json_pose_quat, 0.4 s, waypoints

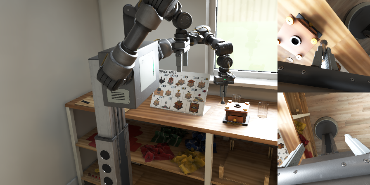R 313 -19 468, 0 0 -100, 0 -100 0, 110. L 468 386 196, 0 0 -100, -90 -43 0, 10. Base. Camera 594 -1173 755, -39 86 -33, 92 39 -6
{"right": {"position": [0.313, -0.019, 0.468], "rotation": [0.000, 1.000, 0.000, 0.001], "gripper": 0.110}, "left": {"position": [0.468, 0.386, 0.196], "rotation": [0.000, -0.847, 0.532, -0.003], "gripper": 0.010}, "base": [0.000, 0.000, 0.000]}

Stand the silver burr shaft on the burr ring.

{"right": {"position": [0.316, -0.021, 0.468], "rotation": [0.000, 1.000, 0.000, 0.000]}, "left": {"position": [0.526, 0.431, 0.189], "rotation": [0.002, -0.820, 0.572, -0.002], "gripper": 0.000}, "base": [0.000, 0.000, -0.001]}
